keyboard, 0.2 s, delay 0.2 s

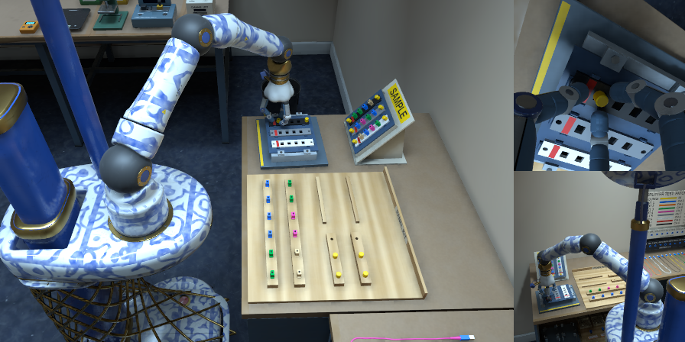R 63 898 1129, 1 100 0, 100 -1 2, 24, tips 0 -20 147, 18 10 146, -17 10 146. Base. Camera 962, -1 71 70, 100 1 0

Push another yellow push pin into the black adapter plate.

> x12 thumb 0 3 0 index -1 -1 0 middle 1 -1 0
